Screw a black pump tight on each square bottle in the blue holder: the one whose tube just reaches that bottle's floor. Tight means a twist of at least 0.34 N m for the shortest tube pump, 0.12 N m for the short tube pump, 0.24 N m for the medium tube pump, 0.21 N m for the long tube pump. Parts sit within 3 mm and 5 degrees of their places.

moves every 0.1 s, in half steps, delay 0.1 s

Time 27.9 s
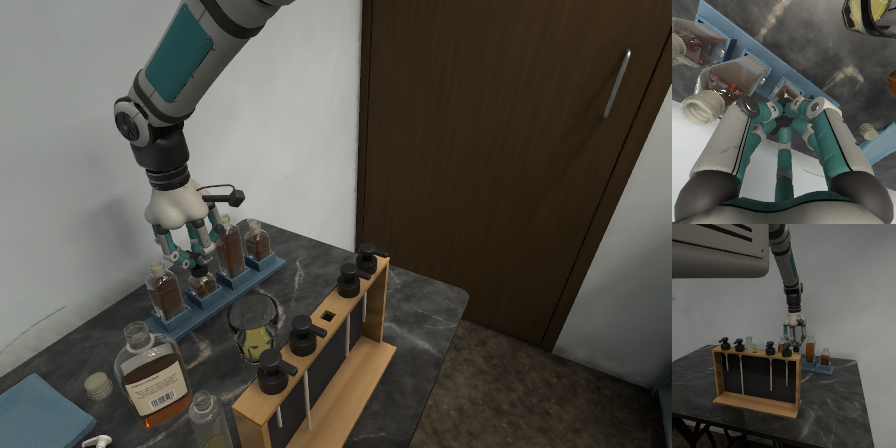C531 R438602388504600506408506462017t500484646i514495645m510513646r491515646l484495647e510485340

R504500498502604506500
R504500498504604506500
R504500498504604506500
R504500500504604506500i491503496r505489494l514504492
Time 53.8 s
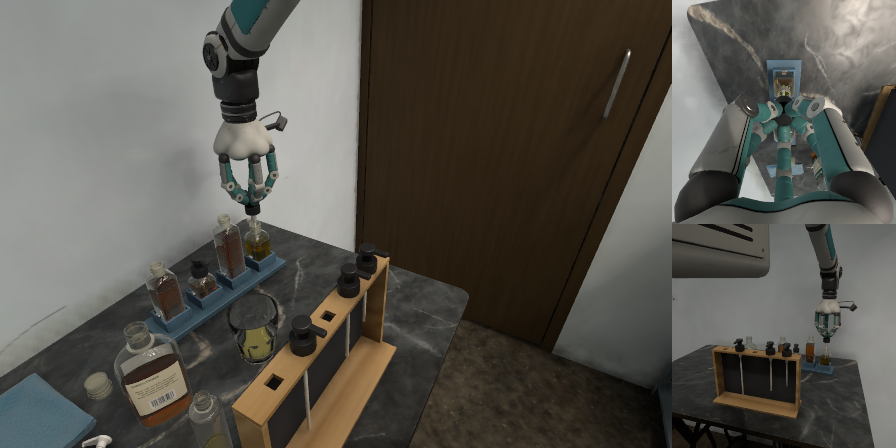C531 R460589415500600500497500400015t500483646i516495646m509512646r491512646l485495646e523472355

R502526500
R502520498
R502514500
R504514498
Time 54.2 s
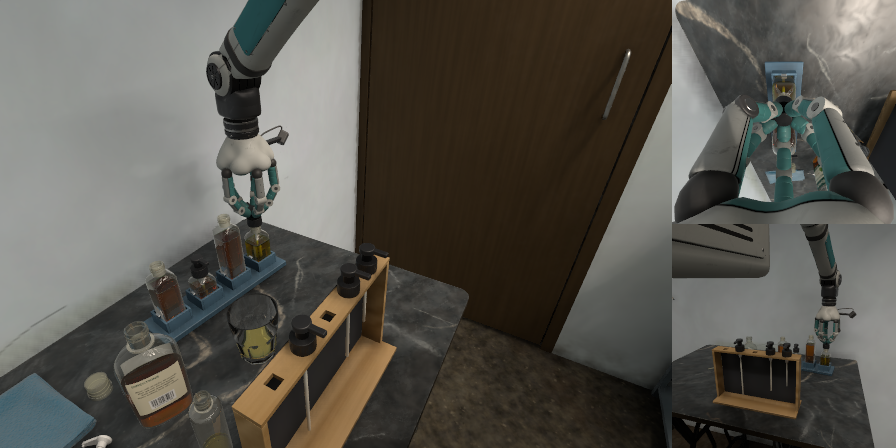C531 R460594415500600500497500400015t500483646i516495646m509512646r491512646l485495646e523476356

R504510500
R502504500
hold
Ri480509486
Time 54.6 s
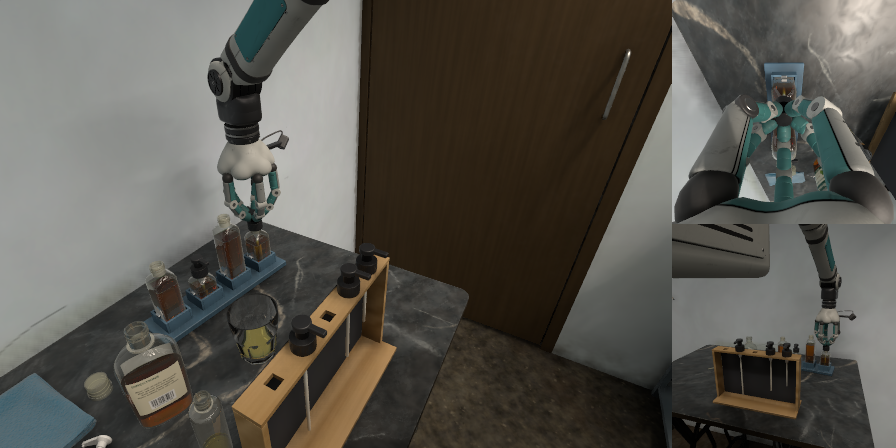C531 R460596415500600500497500400015t500483646i515494646m509512646r491512646l485495646e523478356

hold
R502500498500504500500t500514493i479509486m488484489r513485488l523503486
R502500498500520500500t500513493i480509487m489485490r512486489l522502487
R502500500500538500500t500512493i481509487m489486490r512487489l521502487
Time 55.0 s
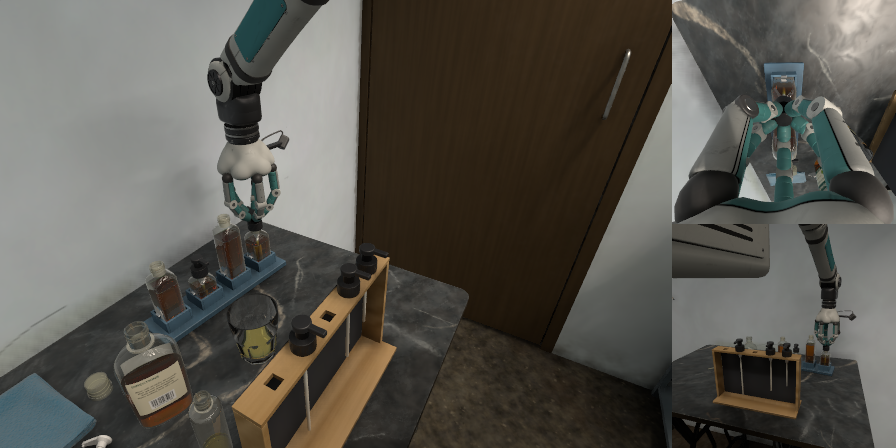C531 R459596415500600500494500400015t500483646i515494646m509512646r491512646l485495646e522478356

R502500500500560500500t500511494i483508489m490487491r511488491l519501489
R502500500500570500500t500510495i484508490m491489492r510490492l518501490
R504496498t500509495i485507491m492490493r509491493l517500491
R508490496500504500500i486507491l516500491
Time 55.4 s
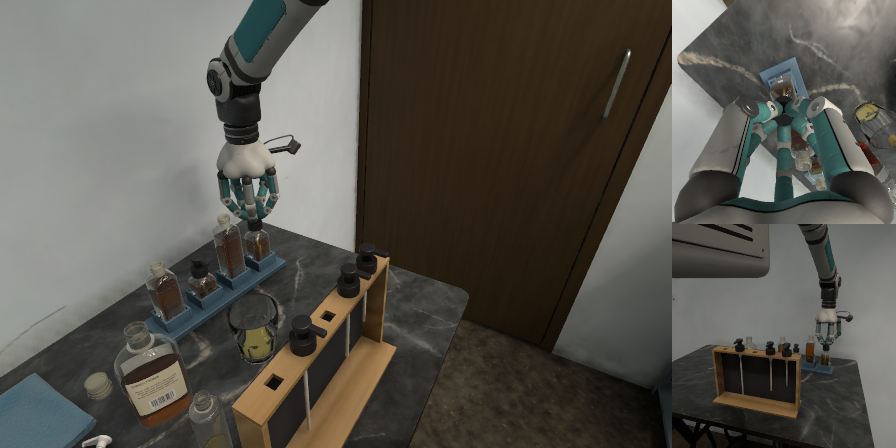C531 R459596415500600500455500411016t500483646i516494646m510512647r491512646l485495646e522478356

R508486496500490500500t500508495m493491494r508491493l516500491
R506482498500490500500t500508496i487507492r508492494
R502482500m494491495l516501492
R498486502500498502500m495491495l515501492
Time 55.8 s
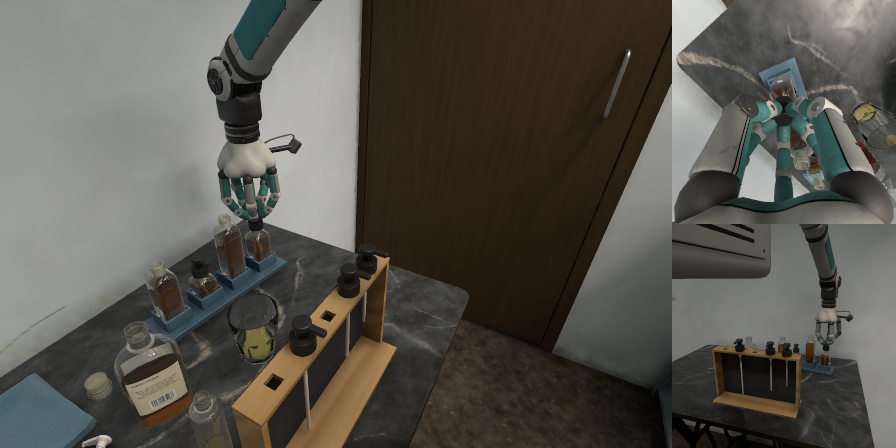C531 R460594415500600500459500409016t500482646i516495646m509512647r491512646l485494647e523476356

R498504502t500505497i491505494m497495497r506496496l511500494
R500512502500506500500i491505495
R502510500500520500500
R502502500500538500500l511500495
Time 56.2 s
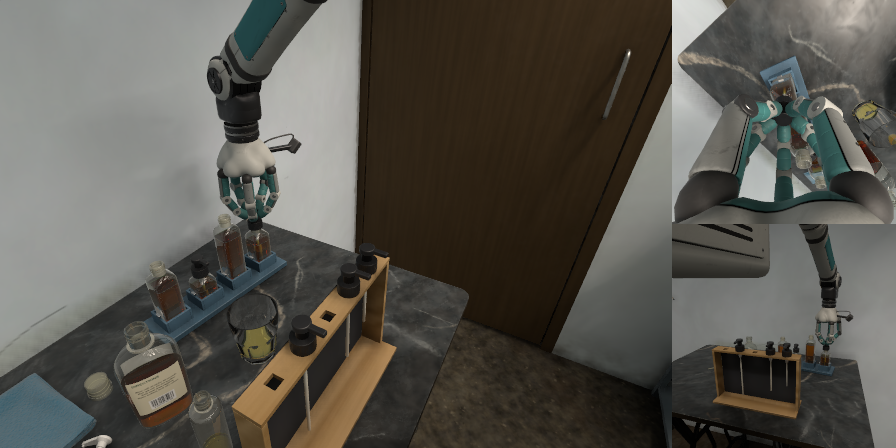C531 R459595415500600500456500410017t500482646i516495646m510513647r491512646l485495646e523478356

R502500500500560500500
R502502500500580500500t500505498l511499495
R502502500500594500500t500506497i489505494m495493496r506494496l512499494
R502500500500604500500t500507497i488505493m494492495r507493495l514500493
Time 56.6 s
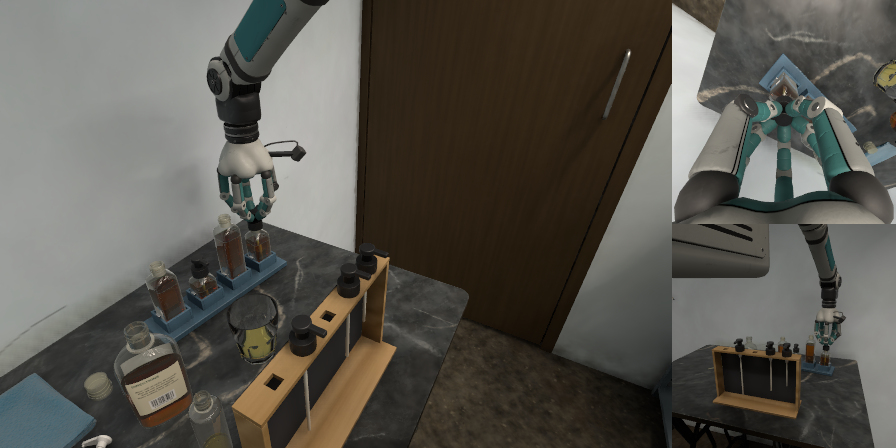C531 R459595415500600500419500441017t500482646i516495646m510513647r491513646l485495647e522478356

R502502500500606500500i487506492m494491495r507492494l515500492
R502502502500606502500
R502500502500608502500
R502500500500608500500i488506493m494492495r507493495
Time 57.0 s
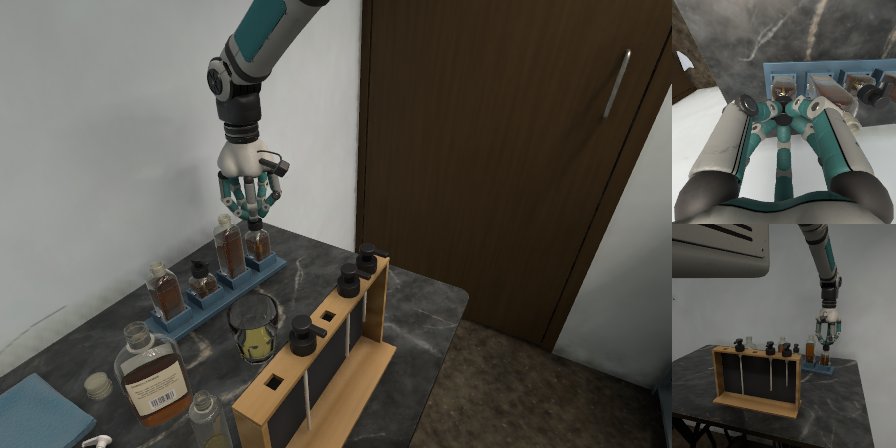C531 R459595416500600500401500516016t500482646i516495646m510512647r491512646l485495646e523479356

R502502500500608500500
R502500500500608500500
R502500500500608502500
R502502500500606502500
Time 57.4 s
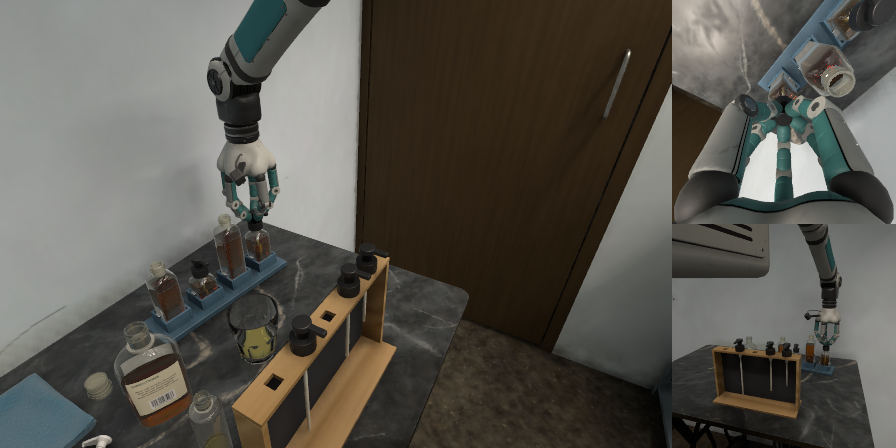C531 R460596416500600500443500582016t500482646i516495646m510512647r491512646l485495646e523479356

R504500500500606500500
R504500500500608500500
R502502500500608502500
R504500500500608502500
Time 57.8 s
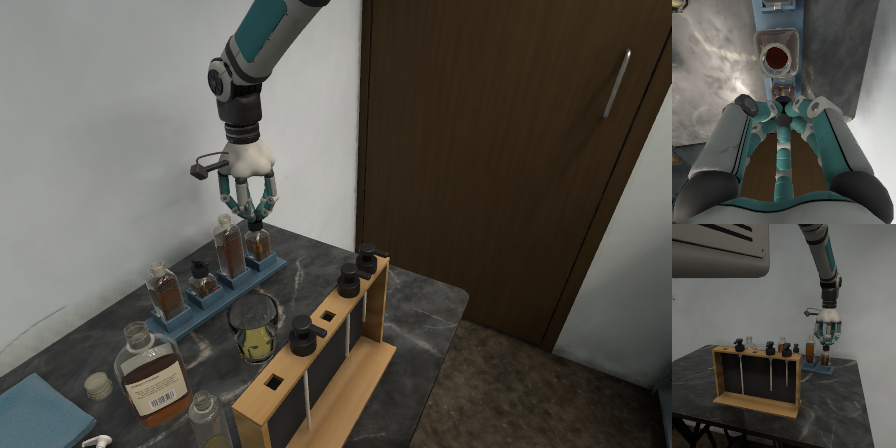C531 R460596416500600500519500598016t500482646i516495646m510512647r491512646l485495646e523479356

R504500500500608500500
R502502500500608500500
R502500498500604500500
R502500498500596502500
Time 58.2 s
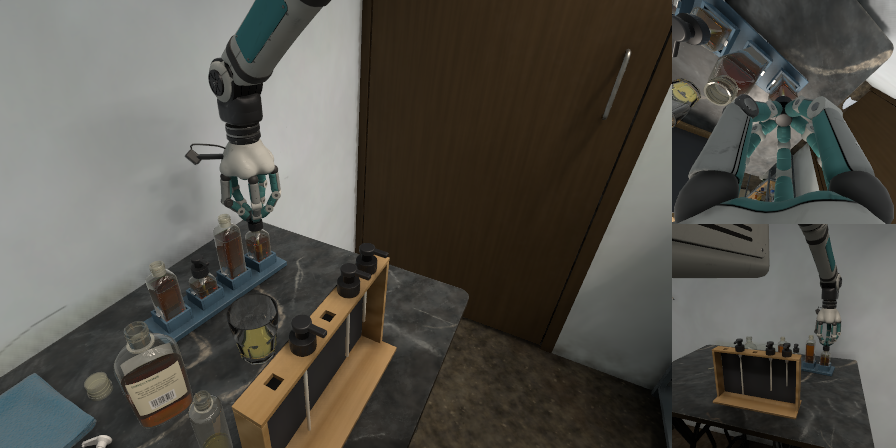C531 R460596416500600500583500555016t500483646i516495646m509512647r491512646l485495646e523479356

R502500498500582502500
R502500498500562500500
R502500498500540500500t500505497i492504495m496495497r504495497l510500495
R502500500500520500500t500501499i498501499m499499499r501499499l502500499
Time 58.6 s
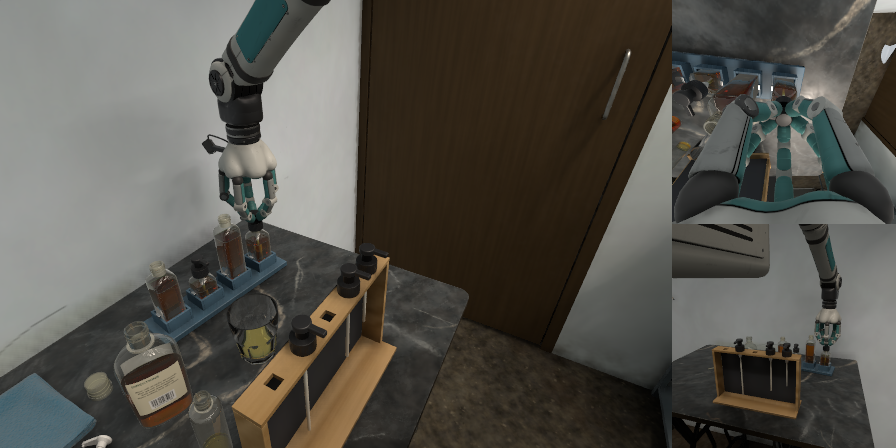C531 R460596416500600500600500501017t500482646i516495646m510512647r491512646l485495646e523478356

R502500500t500499500i501500500m500501500r500501500l499500500
Rr500501500
Rt500499500i501500500m500501500r500501500l500499500
Rt500499500i501500500m501501500r499501500l499499500
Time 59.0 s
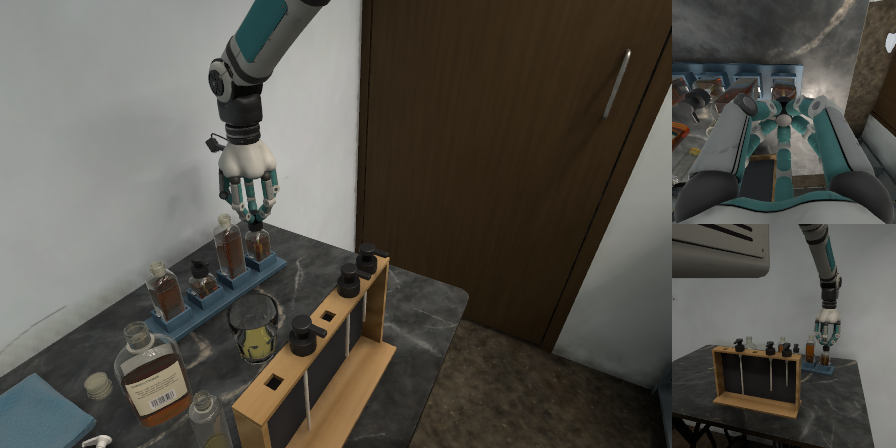C531 R460596416500600500600500498020t500481646i517494646m510514647r490514646l483496647e523478356

Rt500497500i502499500m502502500r499502500l498498500
hold
Rt500499500l498498500
Rt500501500l499498500
R502492500
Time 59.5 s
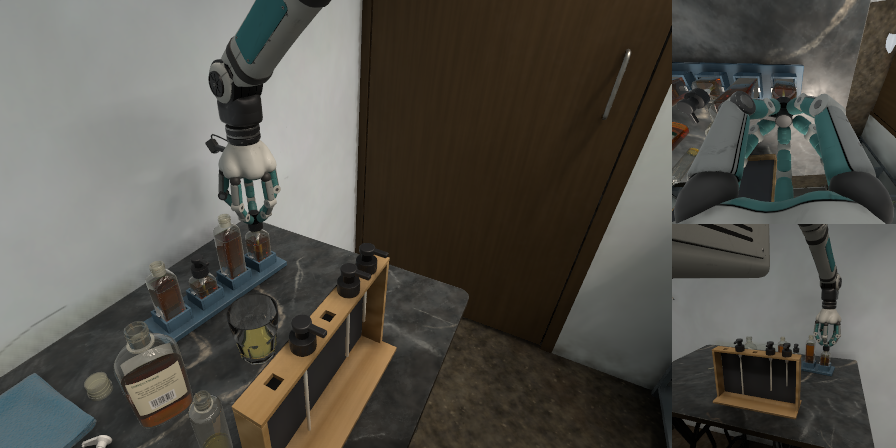C531 R460596416500600500600500499024t500479646i519493646m512516647r489516646l481494647e523478356

R500480500500496500500l501500500
R500470500500490500500l501500500
R500470500500488500500
R502476500500480500500t500498500i502500500m502502500r498502500l497499500
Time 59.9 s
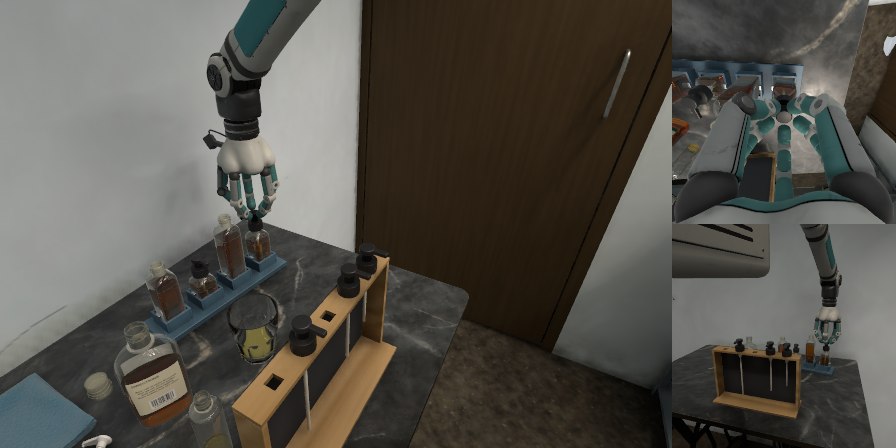C531 R460592416500600500600500503024t500480646i519493646m512516647r489516646l481493647e523475356

R502484498500456500500t500496500i504499500m503504500r497504500l496499500
R502490500500430502500m502504500l496499500
R502496500500412500500
R504498500500402500500
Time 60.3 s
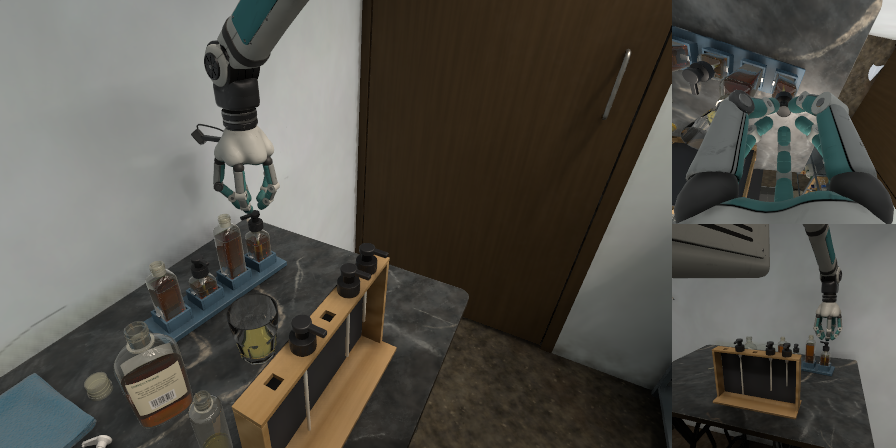C531 R459589416499600500591500541031t500476646i522493646m514519647r486519646l478492647e523473356

R504498498500396500500l499500500
R504498500500394500500
R502498500500394500500t500499501
R502498500500396500500
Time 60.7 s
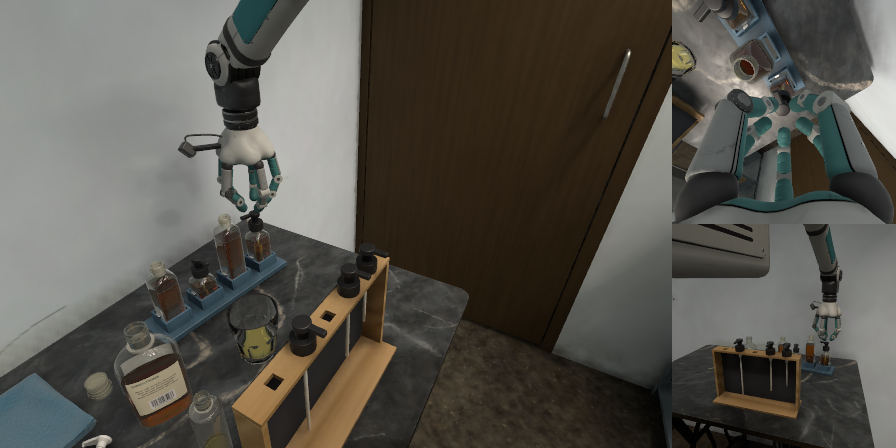C531 R460589416500600500546500589033t500476646i523492646m514520647r486520646l477492647e523473356

R502498500500396500500
R502498498500396500500
R502498498500396500500
R502498500500394500500
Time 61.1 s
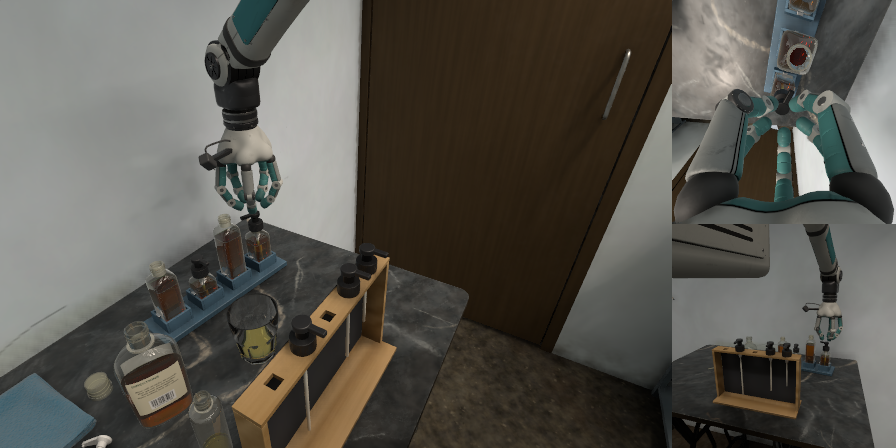C531 R460590416500600500461500592033t500475647i523492646m514520647r486520646l477492647e523473356

R504498500500394500500
R504498500500396502500
R502496500500396502500
R502498500500396500500
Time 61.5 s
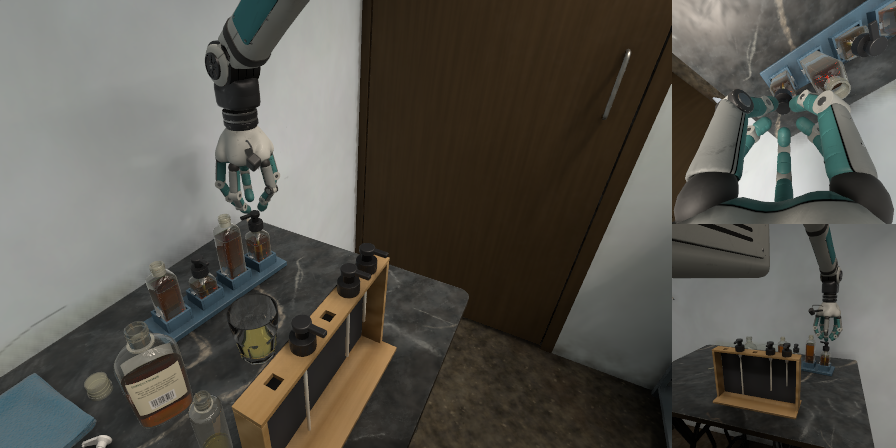C531 R460590416499600500408499538033t500475647i523492646m514520647r486520646l477492647e523473356

R502498498502394500500
R502498498502394500500
R502496500500396500500
R504500500500396500500
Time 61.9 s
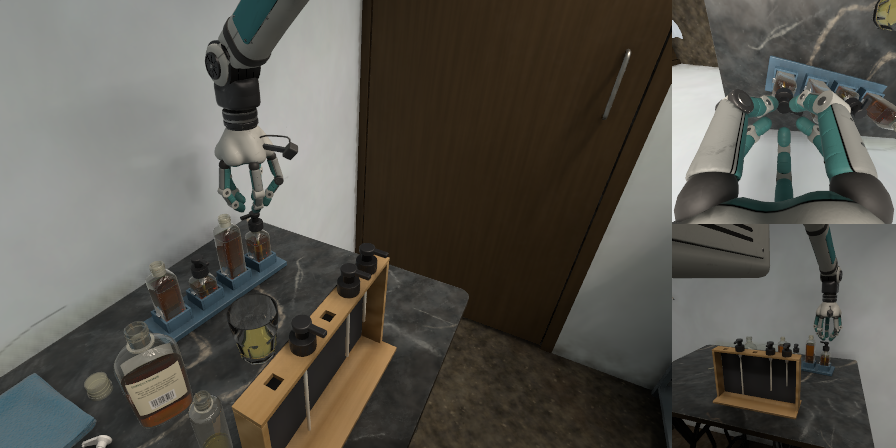C531 R459589416499600500404500471033t500475647i523492646m514520647r486520646l477492647e523473356

R504498500500396500500
R502496500500394500500
R502498498500394500500
R502498498500398502500
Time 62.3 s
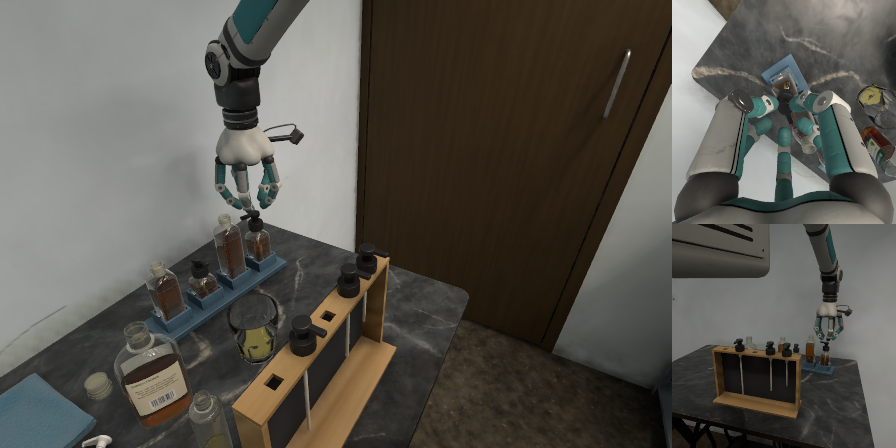C531 R460589416500600500462500408033t500475647i523492646m514520647r486520646l477492647e523474356

R502498500502408502500
R502498500502424500500
R504498498500446500500
R504498500500466500500
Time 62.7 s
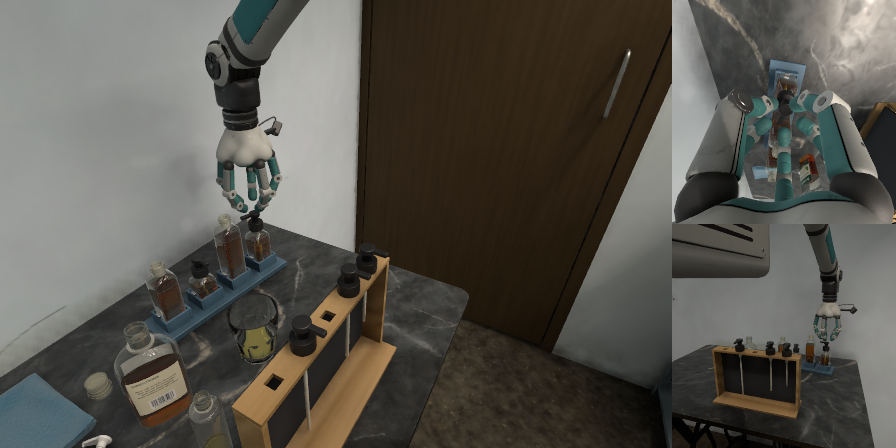C531 R459590416500600500523500403033t500475647i523492646m514520647r486520646l477492647e523473356

hold
hold
R502498498
hold
hold
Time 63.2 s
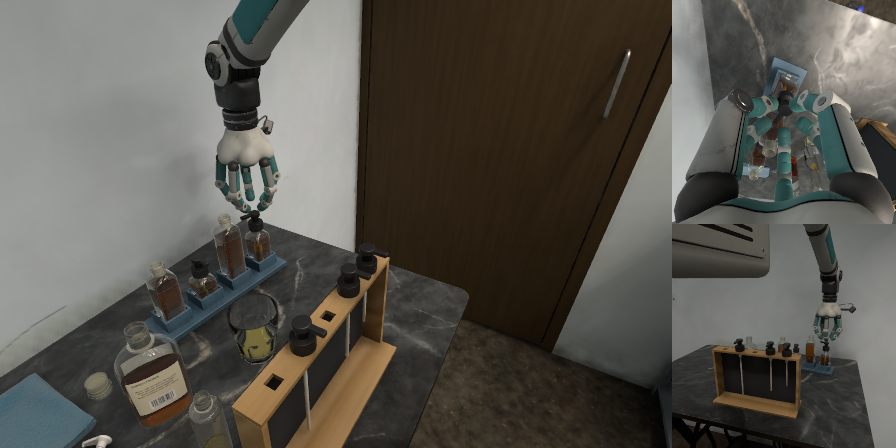C531 R460590416500600500533500406033t500475647i523492646m514520647r486520646l477492647e523473356

R502500500
R502504500
R504512498
R504516498
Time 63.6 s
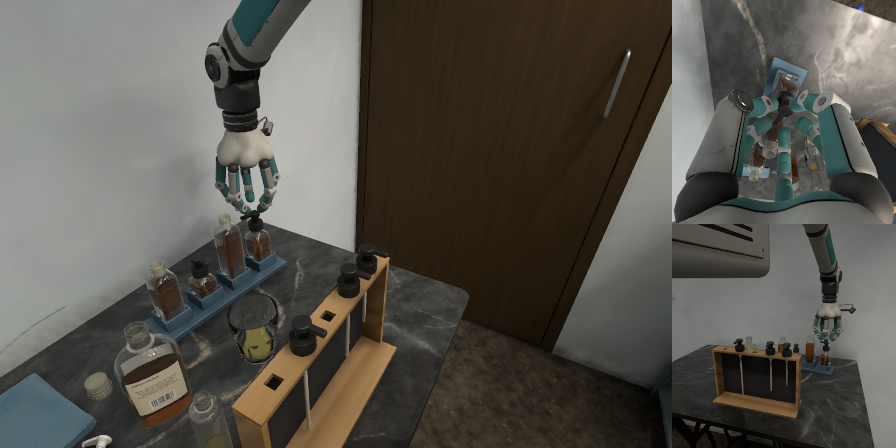C531 R460591416500600500533500405033t500475647i523492646m514520647r486520646l477492647e523474356

R502518500
R502516500
R502514500
R502506500t500503500i499500500m499498500r501499500l502501500
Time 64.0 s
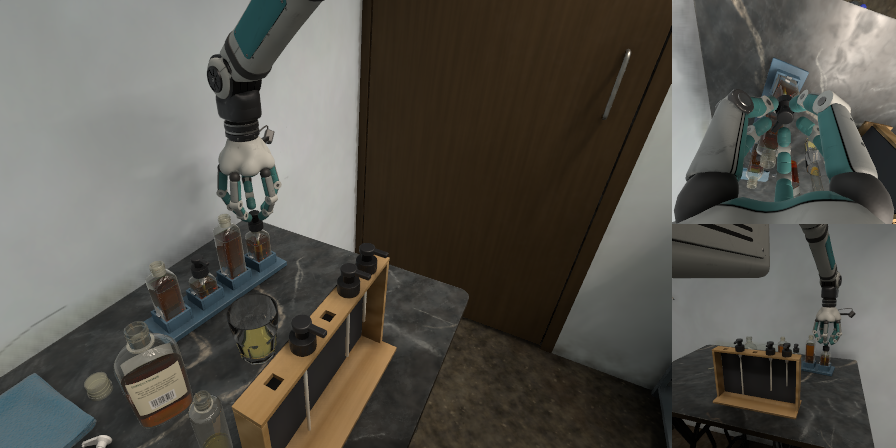C531 R460595416500600500533500405033t500475647i523492646m514520647r486520646l477492647e523477356

Rt500506500i496501500m497495500r502496500l505502500
hold
Rt500506500i496502500m496495500r503496500l505501500
Rt500506500i496502500m496495500r503496500l505501500
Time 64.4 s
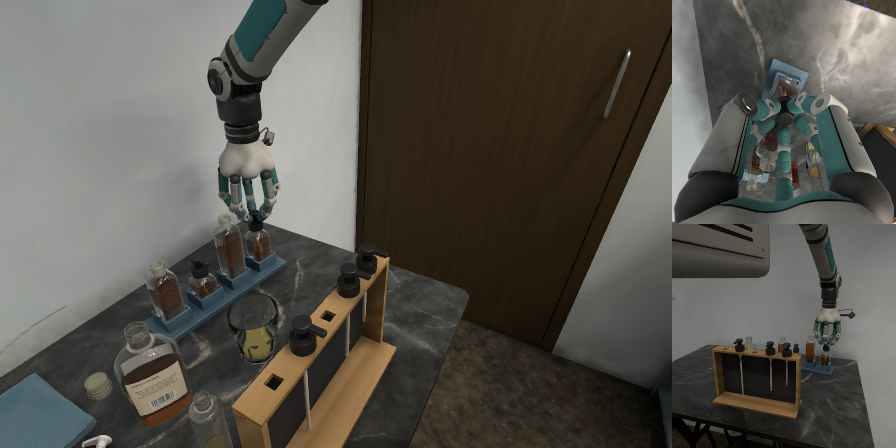C531 R460595416500600500533500405025t500480647i520493646m512516647r487517647l480494647e523478356

Rt500506500i496502501m496495500r500500499l505502500
Rt500501499i495501500m499499499r499501500l505502500
Ri500500499
Rt500506497i495501497m495492496r504493498l505502497
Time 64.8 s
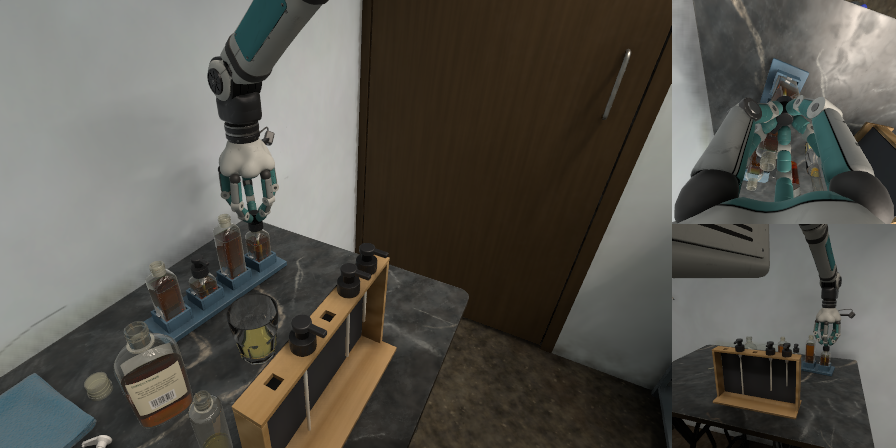C531 R460595416500600500533500405022t500483647i517495647m510515648r488517647l484495648e523478356

Rt500510496i491503495m492488494r507489495l509503494
Rt500510496i489503495m491487493r508489494l510503494
Rt500508497i492503496m493489494r505492496l508503495
Rt500508496m494489494r503493496
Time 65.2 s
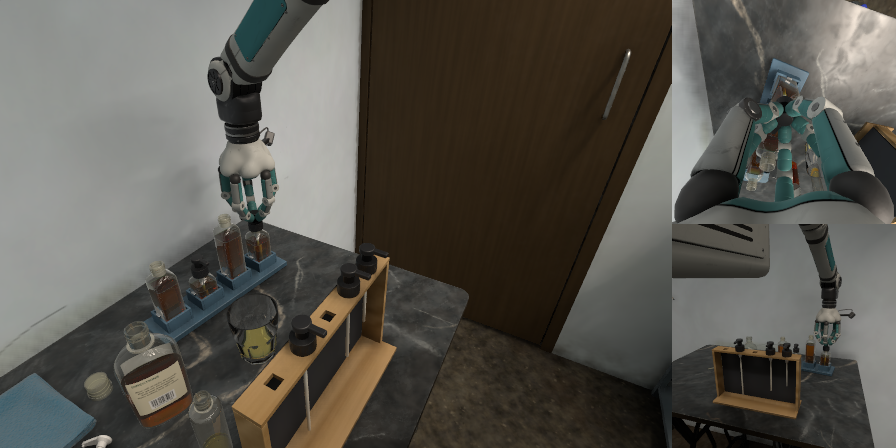C531 R460595416500600500533500405017t500485647i516495646m509514648r491515646l485495647e523478356

hold
hold
R502500500500518500500
R502500500500542500500
R504502498500566502500m494488493r503492496l509504495
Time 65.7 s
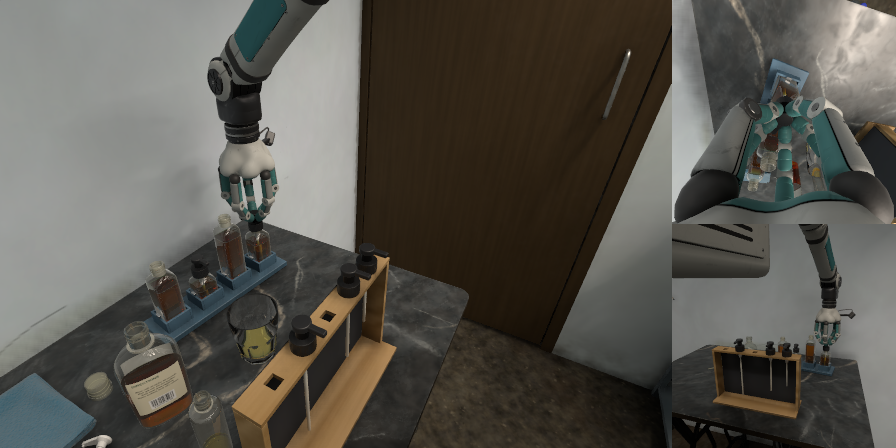C531 R460595416500600500524500403017t500485647i516495646m509514648r491515646l485495647e523478356

R504502498500584502500t500509496i491503495m494487493r503491496l510504494
R504502498498596500500t500510495i490503494m493486492r504490495l512504493
R502502500498604500500i489504494
R504502498500606500500m493485491
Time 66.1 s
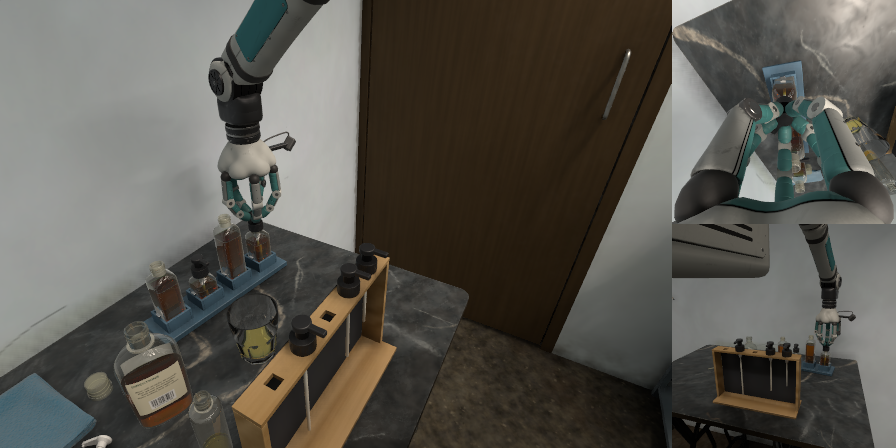C531 R460596416500600500471500404017t500485647i516495646m509514648r491514646l485495647e523478356

R504502498500606500500
R502502498500606500500
R502502498498606500500
R502502498498606500500
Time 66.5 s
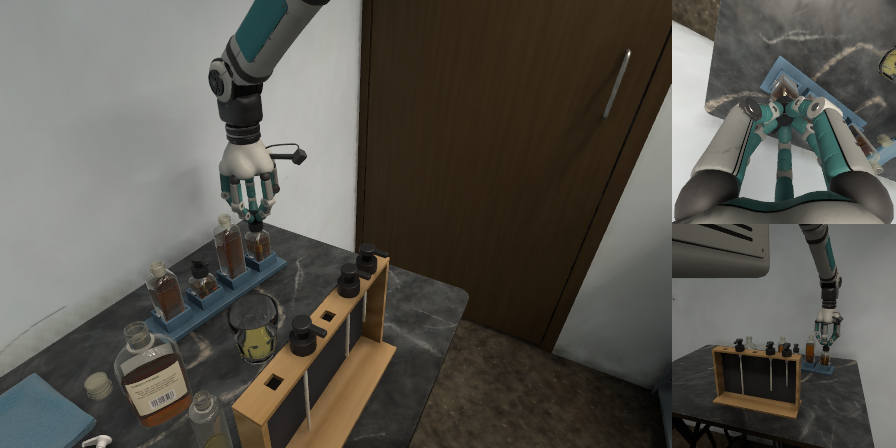C531 R460596415500600500412500453017t500485647i516495646m509514648r491514646l485495646e523478356

R502502498500606500500
R502502496500606500500
R502502496500606502500i490504494r503490495l512505493
R502502496500606502500
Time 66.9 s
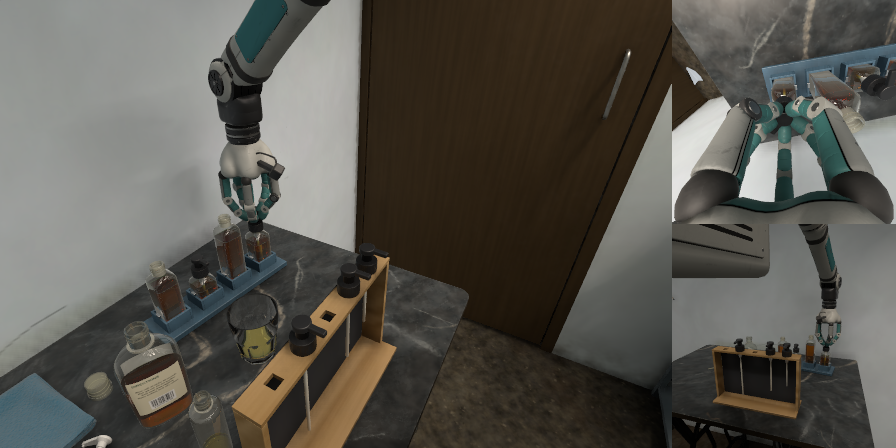C531 R460596415500600500404500529017t500485647i516495646m509513647r491514646l485495646e523478356

R502502496500606500500
R500502496498606500500
R500502498498606500500
R500502498500606500500
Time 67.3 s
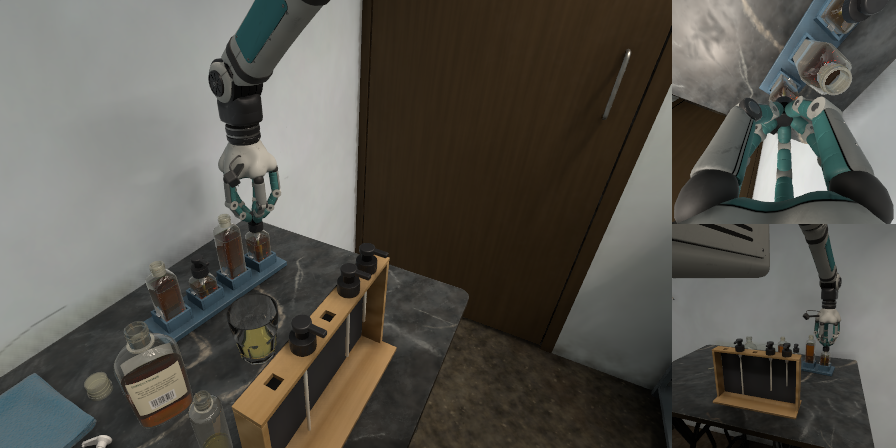C531 R460596415500600500462500592017t500485647i515495646m509514647r491514646l485495647e523478356

R500502498500602500500
R500502498500594500500
R500502498500582500500
R500502498500566502500i491504495m495484491r502490495
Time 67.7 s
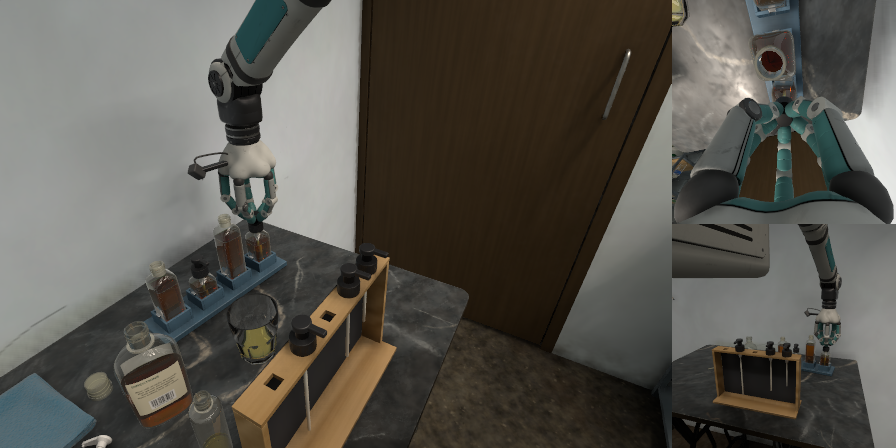C531 R460596415500600500525500597017t500485647i515495646m509514647r491514646l485495647e523479356

R500502498500542502500
hold
R500502498500504500500
hold
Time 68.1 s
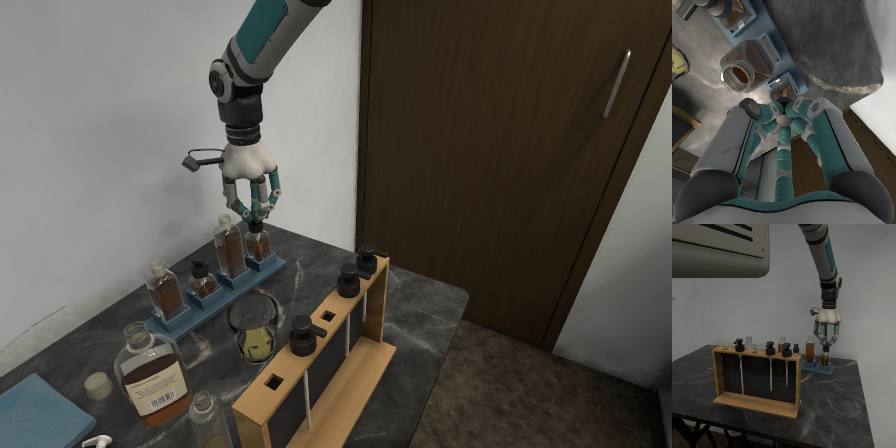C531 R460596415500600500555501583017t500485647i515495646m509514647r490514646l485495647e523479356

hold
R500502498500504500500t500518489i481506488m488476483r509481488l522508485
R500502498500512500500t500526482i471509477m481468471r516472477l533511473
R500502498500522500500t500528480i469510475m480466468r517471474l535512470
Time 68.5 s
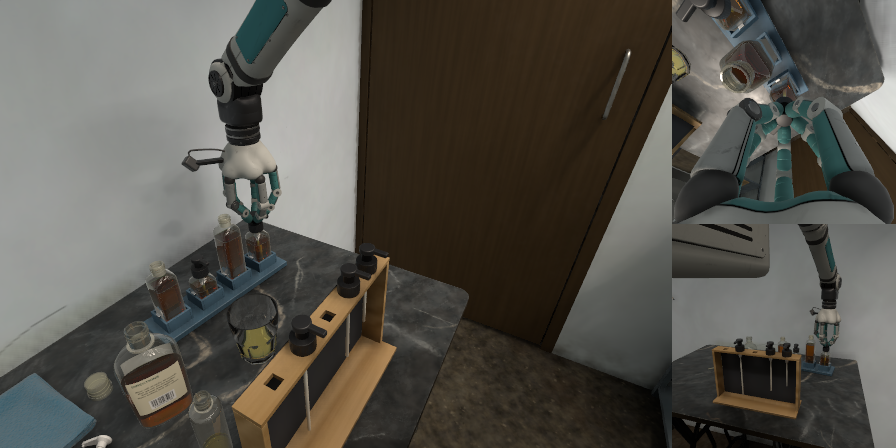C531 R460596415500600500558500581016t500485647i515496645m509513647r490514646l485495646e523479356

R500502498500532500500t500527481r517471475
R500502498500540500500i470510476
R500502498500542502500
R500502498500542502500
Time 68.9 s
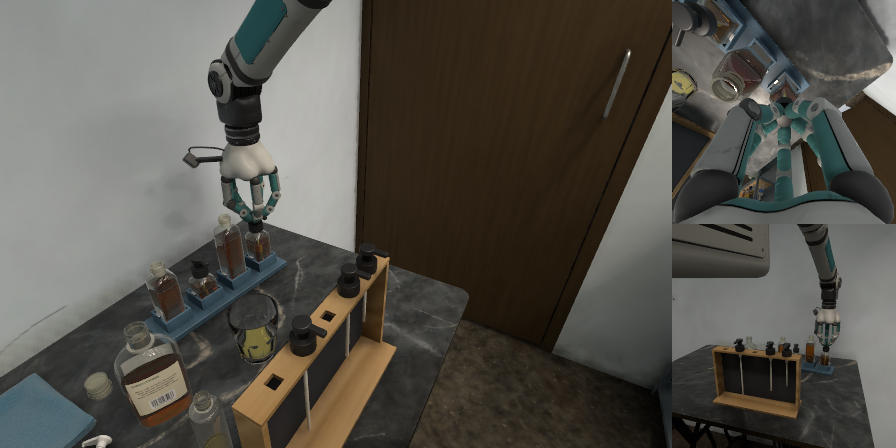C531 R460596415500600500574500567015t500486646i514496645m509513647r491513645l486495646e522479356

R500502498500540500500
R500502498500540500500
R500502498500542500500
R500502500500542500500r514470475l534509471
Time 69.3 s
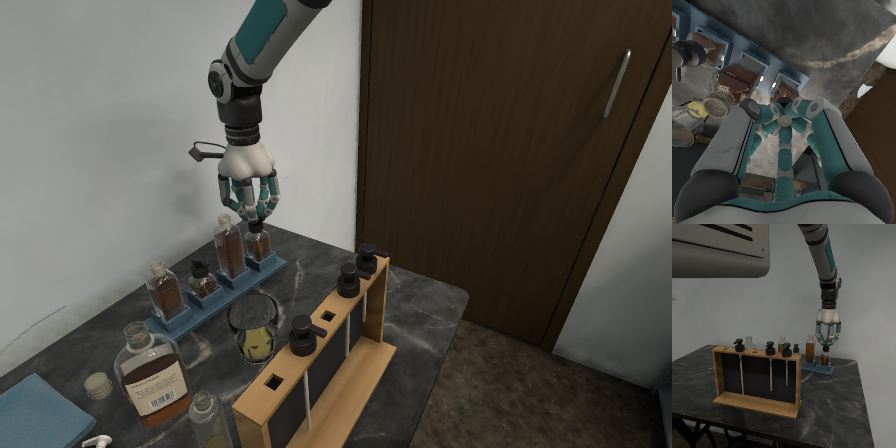C531 R460596415500600500591500542015t500486646i514495645m510513647r492514645l486497646e522479356

R500502500500542500500
R500502500500542500500i471513476r512469475l534507471
R500502500500542500500
R500502500500542502500i471514476m477469469r510468476l535506472
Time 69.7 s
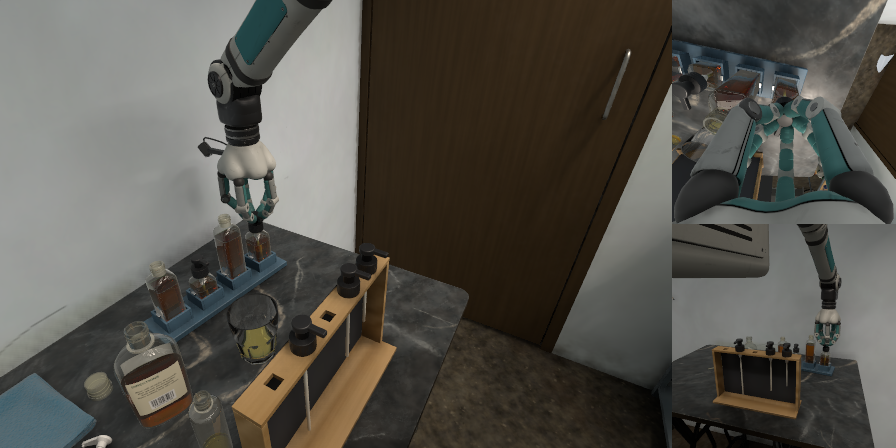C531 R460596415500600500600500509015t500486646i514494645m511512647r494515645l486498645e522479356

R500502500500544502500
R500502500500540500500m476469469r509467476l535504472
R500502500500534500500i471516476m474470469r506466477
R500502502500524500500t501527481i472518476m472471468r504465477l535501472
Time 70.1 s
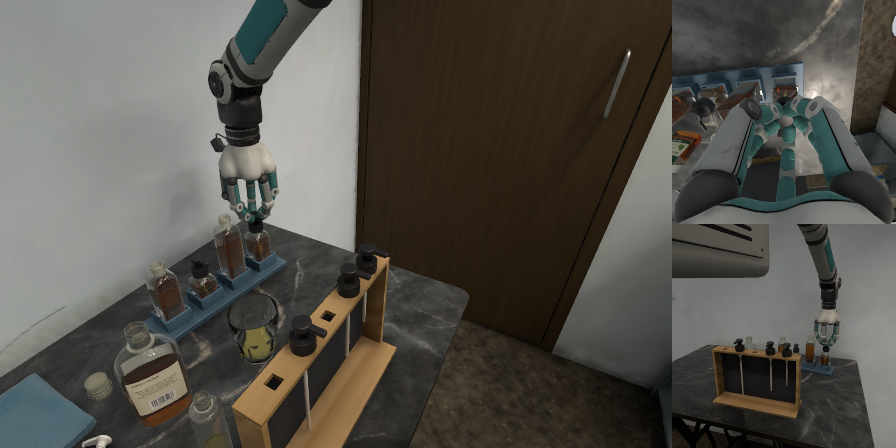C531 R460596415500600500598500481016t500486646i514492645m514510647r498516644l487500645e522479356

Rt501527481i473519476m472472468r502465477l535499472
Rt501527481i473520476m471473469r501464477l536497472
hold
Rt501527481i474522476r500463477l537495472
R502502500500492500500t501521486i481521483m474480477r495468483l531492479
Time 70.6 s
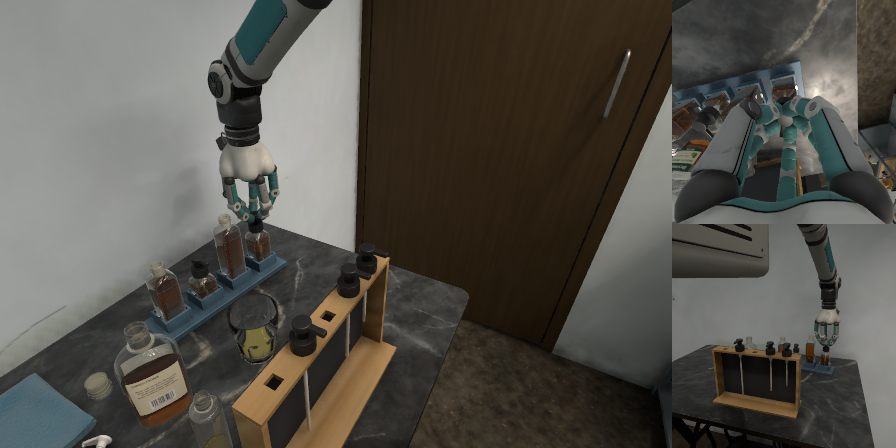C531 R460596415500600500597500474015t500486646i513492645m514509647r498516644l486500645e522479356

R502500500500472500500t501517490i488520488m476485483r494475489l525489485
R502500500500456500500t501513493i491516492m478489487r493480493l520490490
R502500500500448500500t501511494i493513494m481491489r495484494l516492492
R502498500500444500500t501510495i495509496m484492492r496487496l514495494
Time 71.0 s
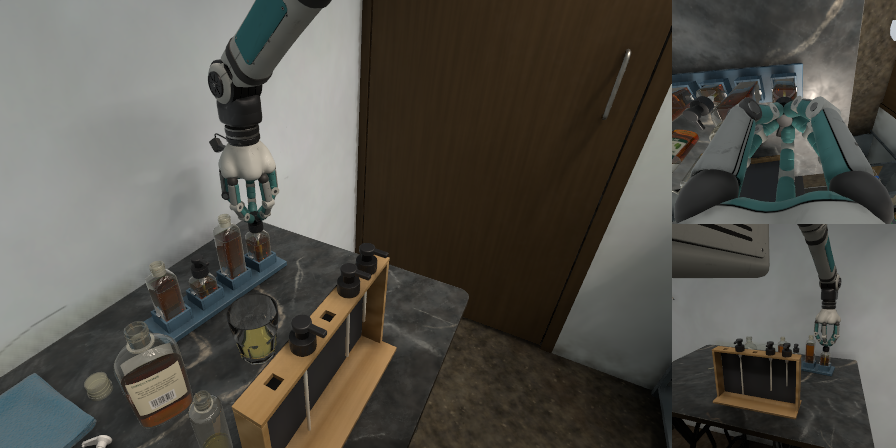C531 R460596415500600500600500493016t500485647i514494645m511512647r495516645l485497646e522479356

R502498498500442500500t501509496i496507498m488492493r497489497l512497495
R502496498500446500500t501508496i497503498m492492494r499491497l510498495
R502494498500454500500t501507496i498500499m494491494r501493497l509500495
R502494498500470500500i498499499m496491495r502495497l508502495
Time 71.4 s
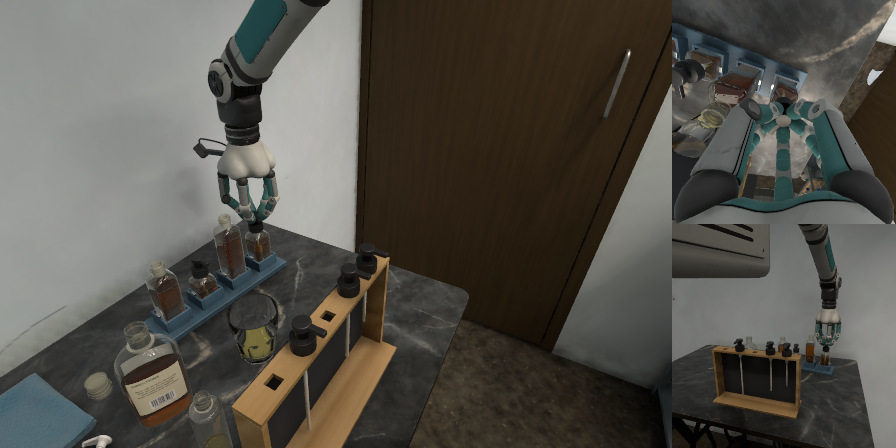C531 R460596416500600500594500534017t500485647i515499645m506515647r488513646l485493647e522478356

Rt501506497i498497500m497491496r503497498l507504497
R502494498500508500500t501506497m498491496l506506497
R502496498500526500500i498496500r504498498
R502500498500532500500t500505498i499498500m498491496l505505497
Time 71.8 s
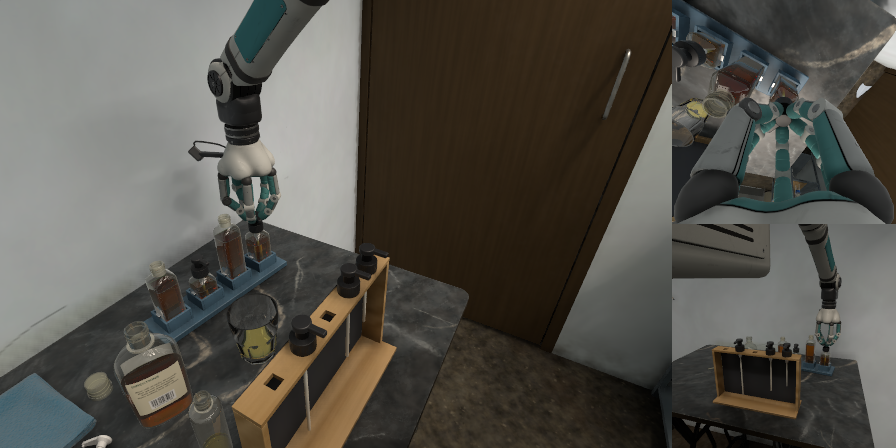C531 R460596415500600500590500544017t500485647i515497646m507515647r488513646l484492647e522478356

R504502500500528500500
R504500500500518502500r501496499
Rl506504497
R502500500500502500500
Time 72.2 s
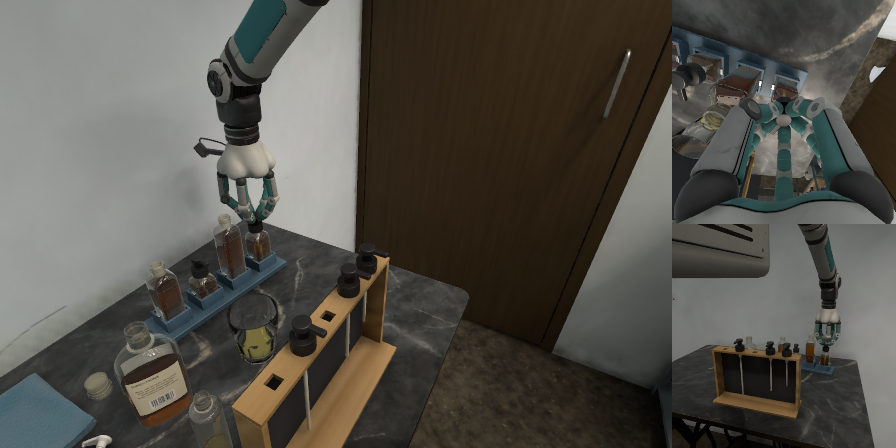C531 R460596415499600500597501525018t500484647i516495646m509514648r490515646l484494647e523478356

hold
hold
Rm497493496r500496498
Rt500503498m498496498r500498499l503502498
